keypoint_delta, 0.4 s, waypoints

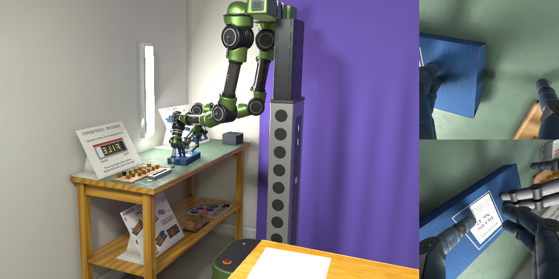R -115 539 2556, -37 82 -44, -53 -57 -63, 35, tips 0 -27 146, 12 25 147, -12 25 147. L -175 583 2434, 5 98 19, -30 19 -93, 126, tips 0 75 146, 12 -74 146, -12 -74 147. Base. Camera 618, 0 19 98, 100 -1 0

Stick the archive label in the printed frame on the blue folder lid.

R493502500505496494526517507t500509499i500491500m500492500 L504509504501493495497512480t500499500i500512504m500509503 B500500500
